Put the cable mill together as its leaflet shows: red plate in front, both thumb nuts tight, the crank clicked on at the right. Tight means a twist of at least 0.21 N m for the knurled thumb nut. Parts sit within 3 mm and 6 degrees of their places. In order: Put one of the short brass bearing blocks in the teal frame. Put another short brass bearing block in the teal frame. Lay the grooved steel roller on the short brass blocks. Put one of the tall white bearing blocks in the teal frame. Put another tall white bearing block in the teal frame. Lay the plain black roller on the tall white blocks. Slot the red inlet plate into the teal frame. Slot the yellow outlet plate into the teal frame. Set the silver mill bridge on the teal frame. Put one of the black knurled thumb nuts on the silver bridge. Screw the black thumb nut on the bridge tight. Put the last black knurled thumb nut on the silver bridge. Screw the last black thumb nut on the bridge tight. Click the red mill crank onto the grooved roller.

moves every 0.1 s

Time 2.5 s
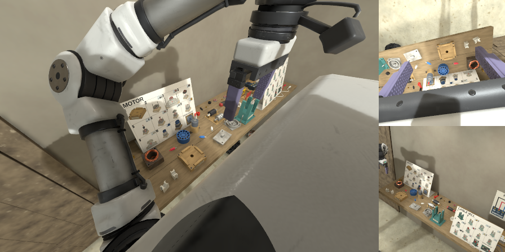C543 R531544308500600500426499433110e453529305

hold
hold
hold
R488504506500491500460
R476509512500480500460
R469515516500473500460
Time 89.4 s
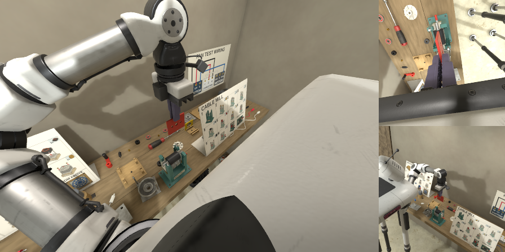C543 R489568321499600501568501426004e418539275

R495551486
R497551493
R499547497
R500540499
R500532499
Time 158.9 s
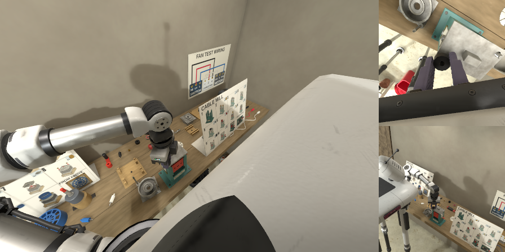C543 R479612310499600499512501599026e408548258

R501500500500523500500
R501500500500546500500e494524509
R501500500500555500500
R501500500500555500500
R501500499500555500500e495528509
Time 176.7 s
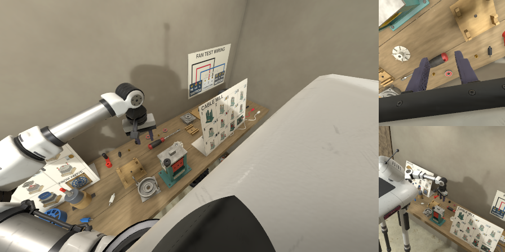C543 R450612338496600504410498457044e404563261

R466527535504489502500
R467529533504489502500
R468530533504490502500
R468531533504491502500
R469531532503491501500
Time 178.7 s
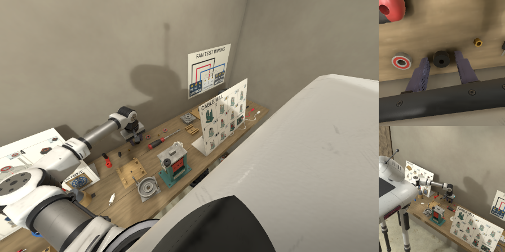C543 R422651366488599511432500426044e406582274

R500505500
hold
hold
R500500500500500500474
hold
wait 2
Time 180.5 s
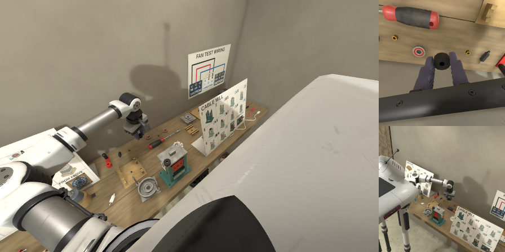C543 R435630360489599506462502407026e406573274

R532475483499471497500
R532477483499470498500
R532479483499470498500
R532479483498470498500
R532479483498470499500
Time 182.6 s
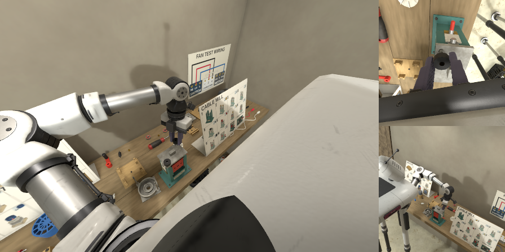C543 R486608333493599485589500454026e419548287

hold
R501503501
R500505500
R500506500
R500506500
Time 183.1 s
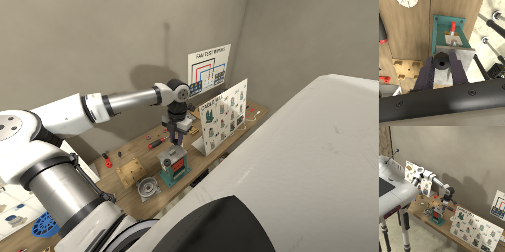C543 R486610333492598484589500454026e420549288

R500505500
R500504500
R500501501500500500500
hold
hold
R500501501500521500504
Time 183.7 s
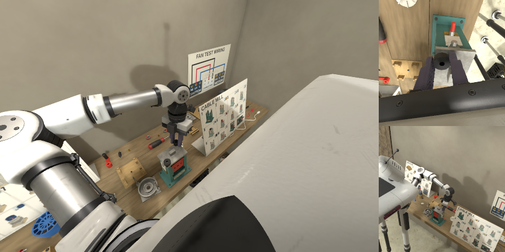C543 R486611333492598484589500454026e420549288

R500501501500541500500
R500501501500550500500
R500501501500551499500
R500501501500551499500
R500501501500551500500
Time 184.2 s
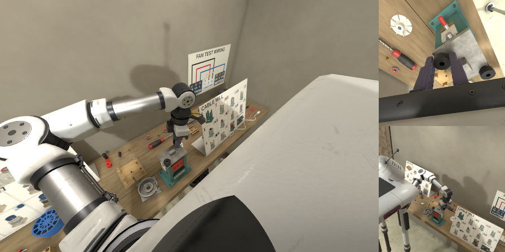C543 R485611333483599495524500403026e419555290

R500501501500551500500
R500501501499551499500e493505491
R500501501499551500500e492500488
R501501501500551500500
R501501501500550500500
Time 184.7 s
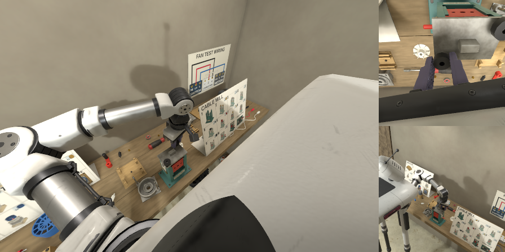C543 R485612334487599510436500423026e414559285

R501501500499550500500
R500501500499550500500
R500501500500551500500
R500501500500551500500
R500501500499550500500
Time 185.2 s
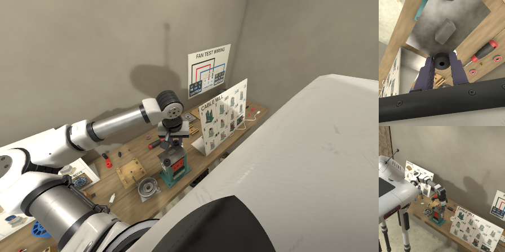C543 R486612334501599516400500506026e409569279

R500502500499550500500e496526497
R500502500500547500510
R500502500500530500500
R500502500499512500500
R500501500499503500500
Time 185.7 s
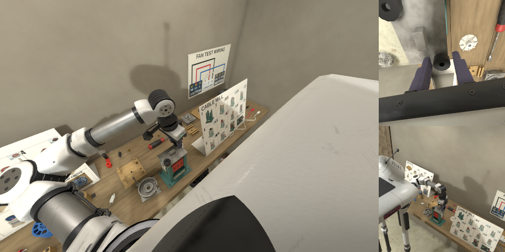C543 R486612334511599512424501565036e408578278

hold
hold
hold
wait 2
R500500500500477500500
R500500500499454501500
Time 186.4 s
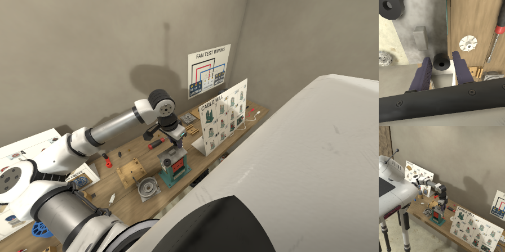C543 R486612334510599512416501555036e408577278

R500500500499445501500
R500500500498445500500
R500500500498444500500
R500500500499444500500
R500500500499444499500
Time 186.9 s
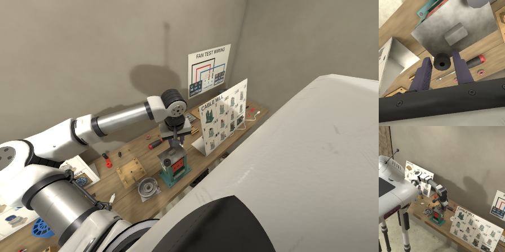C543 R486612334494599511410500457036e412563283

R499500500499444498500
R499500500499444498500
R500500500499444499500
R500500499499444499500
R500500499500444498500
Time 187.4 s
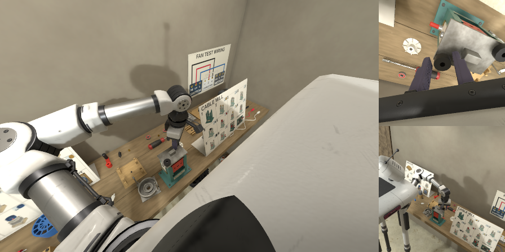C543 R486612334489599500491499400036e416554285

R500500500501444498500
R500499500501444498500e503491497
R500500500501444499500e498502498
R500500500501445499500
R500500500501445499500e496502495
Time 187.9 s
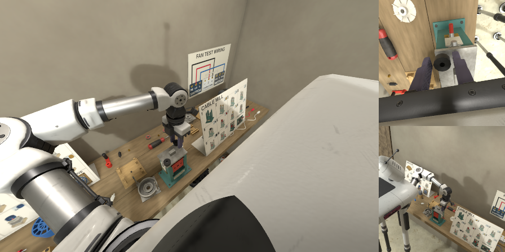C543 R486612333495600493581500442036e417550284

R500500500502444499500e496504495
R501500500502444500500e496501494
R500500500502444500500e496503495
R500500500502444500500
R500500500501444500500e497501495
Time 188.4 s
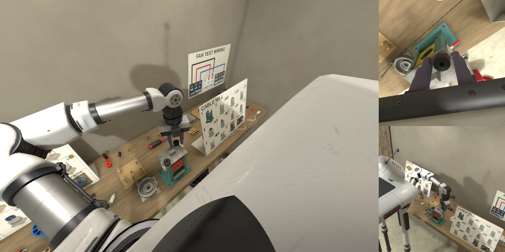C543 R486612334502600495592500540036e415550280

R500500500501444501500e498500496
R500500500501444501500e497504498
R500500500501444502500e500497498
R500500500501444502500e501496499
R500500500500444502500e502495500
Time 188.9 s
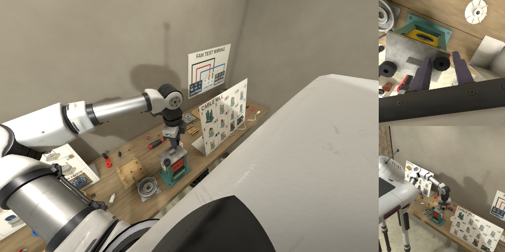C543 R486612334501600499512501599036e414550279

R500500500500448501484
R500500500500466500500
R500500500500486500500
R500500500
hold
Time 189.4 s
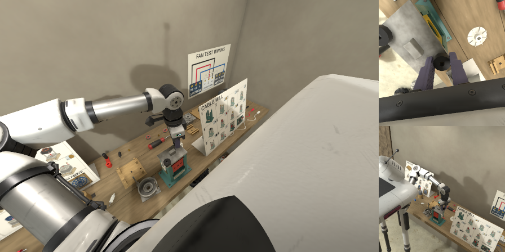C543 R486612333500600499461501592026e416546278

hold
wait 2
R500500500500523500500e497512504
R500500500500546500500
R500500500500555500500
R500500500500555500500e496522507
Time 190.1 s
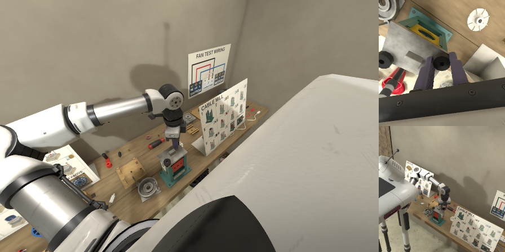C543 R486612333500600499514501599026e414552280

R500500500500555500500
R500500500500556500500
R500500500500556500500e499520507
R500500500500556500500
R500500499500555500500
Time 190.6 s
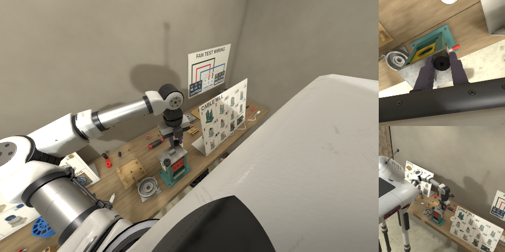C543 R486612333500600499592500539026e412563283

R500500499500555500500
R500500499500556500500e501503502
R500500499500556501500
R500501499500556501500
R500500499499556500500e500496499
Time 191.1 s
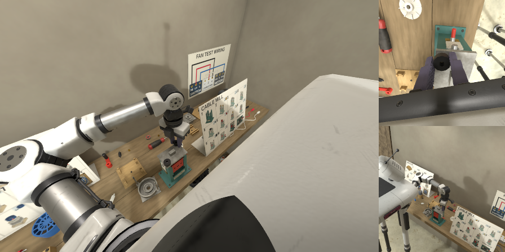C543 R486612333500600499581500442026e412568285

R500500499499555500500
R500501499500555500500e500501500
R499500500500556500500e500495498
R499500500500556500500
R499500500500556501500e500506502
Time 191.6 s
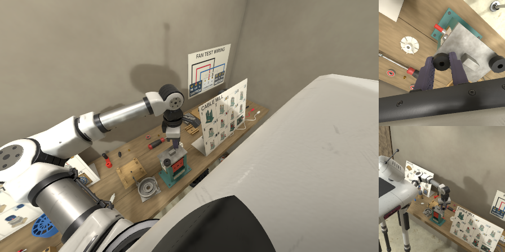C543 R486612333500600500492500400026e412566284

R499500500500556501500e500496499
R500500500500555500500
R500500500500555500500e500504501
R499500500500556500500e501496499
R500500500500556500500
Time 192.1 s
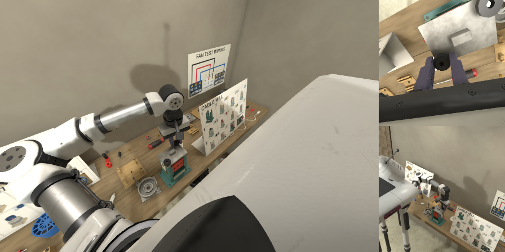C543 R486612333500600500410500455026e412566284

R500501500500555501500e500505502
R500500500500556500500e501497500
R500500500500556500500
R500500500500552501510
R500500500500534500500
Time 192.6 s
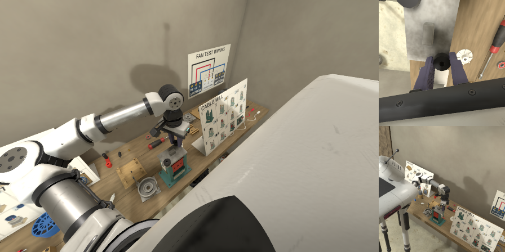C543 R486612333500600500415500552026e412569285

R500500500500514500500
hold
hold
hold
hold
hold
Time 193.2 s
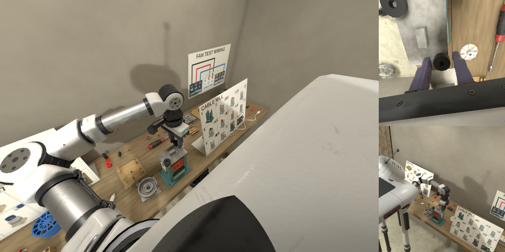C543 R486612333500600500422500562036e412570285

R500500500500477500500
R500500500500454500500
R500500500500445500500
R500500500500445500500
R500500501500444500500e502479495
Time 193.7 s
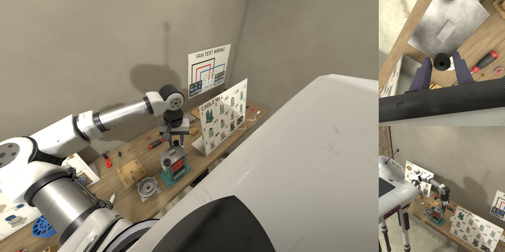C543 R486612333500600499401500483036e412564284

R500500500500444500500
R499500500500444500500
R500500500500445500500
R500499500500445500500
R500500500500444500500
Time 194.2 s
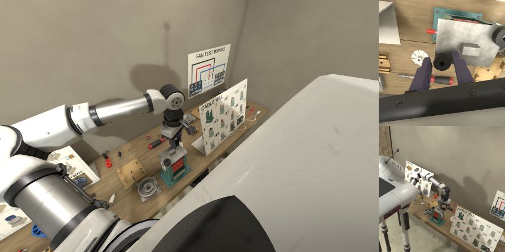C543 R486612333499600499464498407036e414553281

R500500500500444500500e501495498
R500500500501444500500e500501500
R500500500501444500500e499505501
R500500500500445500500
R500500500500445500500e500502501
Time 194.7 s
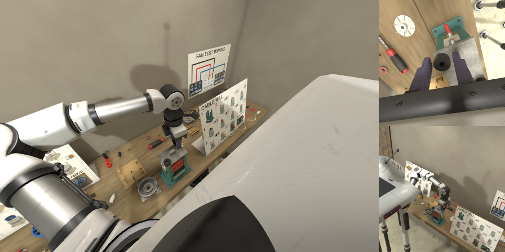C543 R486612333500600499561499421036e415550280

R500499500500444500500e500500500
R500500500500444500500e499502500
R500500500500444500500e500499499
R500500500500444500500e499503500
R500500500500444500500e499502500
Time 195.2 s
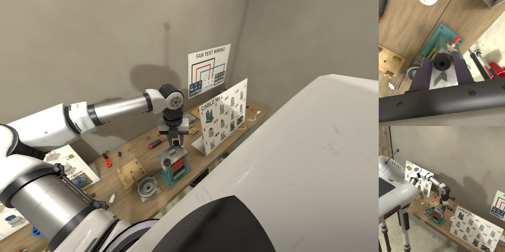C543 R486612333500600498599500513036e414551280

R500500500501445500500e501498499
R500500500500445501500e500500500
R500500500500444500500e501497499
R500500500500444500500e500501500
R500500500500444500500e500498499
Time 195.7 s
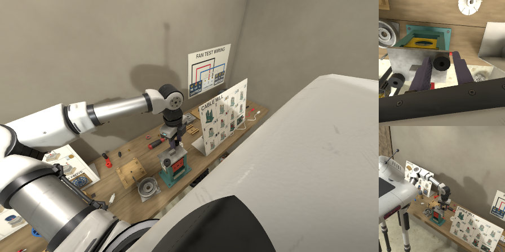C543 R486612333501600499540501592036e414551280

R500500500500444500500
R500500500500444501500
R500500500500448500484e502495499
R500500500500467500500e497508502
R499500500500487500500
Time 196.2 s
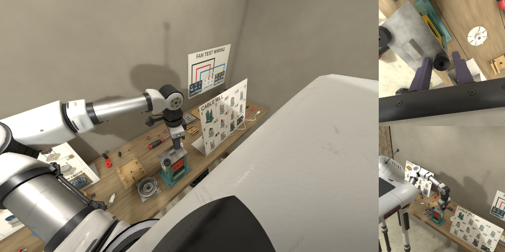C543 R486612333500600499461501592036e415548279

R500500500500497500500
hold
hold
hold
hold
R500500501500523500500
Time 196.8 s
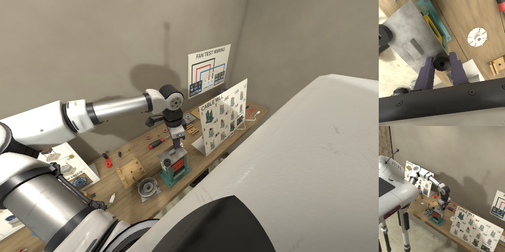C543 R486612333500600499463501593026e415548279

R500500501500546500500
R501500500500555500500e495523507
R501500500500555500500
R501500500500556500500
R501500500500556500500e498521507
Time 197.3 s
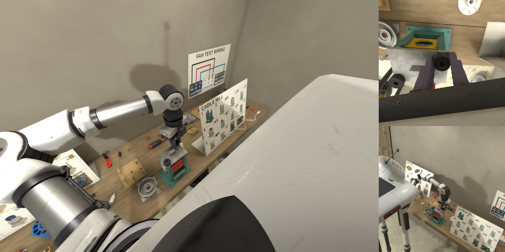C543 R486612333500600499559501581026e413557282

R501500500499556500500
R501500499499556500500
R501500499500555500500
R501500499500555500500
R500500499499556500500e500505502
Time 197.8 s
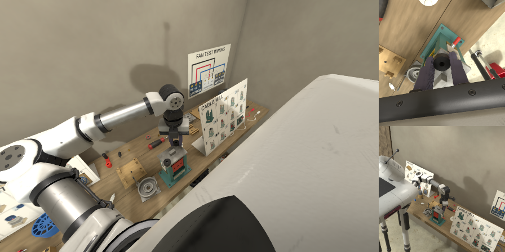C543 R486612333500600499600500491026e412566284

R500500499499556500500e500502501
R500500499500556500500e500501500
R500500499499556500500e500495499
R500500499499556500500
R500500499500555500500e500504501
